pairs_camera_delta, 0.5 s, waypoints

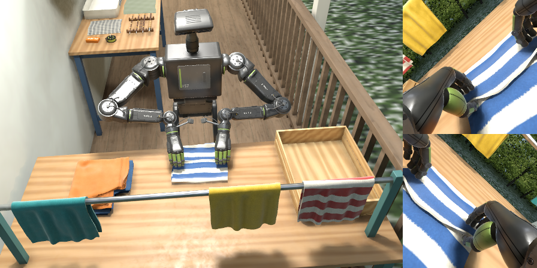R -102 138 1795, 9 86 50, 22 48 -85, 25, tips 15 27 124, 21 67 125, 4 67 125, -13 67 122, -28 70 109. L 86 127 1795, -1 87 50, 12 -50 86, 25, tips 15 -27 124, 21 -67 125, 4 -67 125, -12 -68 122, -28 -69 110. Base. Camera 2119, -3 -75 -66

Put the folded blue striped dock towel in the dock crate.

R: position x=+0 y=-1 z=+0 rotation rx=-0.1 ry=+0.0 rz=+0.0 grip=+1 thumb thumb_x=+0 thumb_y=+0 thumb_z=+0 index index_x=+0 index_y=+1 index_z=+0 middle middle_x=+0 middle_y=+0 middle_z=+0 ring ring_x=+0 ring_y=+0 ring_z=+0 little little_x=+0 little_y=+0 little_z=+0 | L: position x=+0 y=-1 z=+0 rotation rx=-0.1 ry=+0.0 rz=+0.0 grip=+1 thumb thumb_x=+0 thumb_y=+0 thumb_z=+0 index index_x=+0 index_y=+0 index_z=+0 middle middle_x=+0 middle_y=-1 middle_z=+0 ring ring_x=+0 ring_y=+0 ring_z=+0 little little_x=+0 little_y=+0 little_z=+0 | base forward=-4 left=+0 turn_left=+0.0
